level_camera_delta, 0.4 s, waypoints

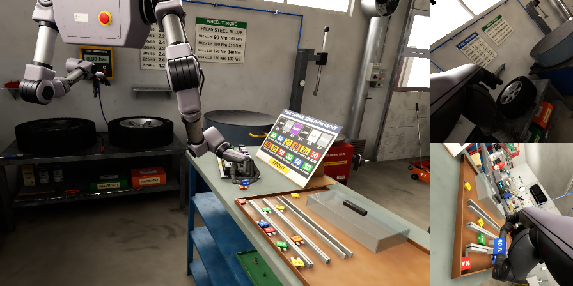R 137 425 895, 17 80 -57, 93 -32 -17, 13, tips 14 26 108, 22 63 110, 5 45 63, -12 43 56, -28 40 51. L -617 198 1541, 0 88 48, -25 46 -85, 96, tips 15 12 123, 26 -105 124, 5 -106 125, -16 -106 122, -40 -102 103. Base. Camera 508, 2 29 96, 100 -5 0

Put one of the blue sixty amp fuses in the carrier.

R497485631501443495487t505521491i499480489m500499500r500500500l500500500 L500500500 B500500500
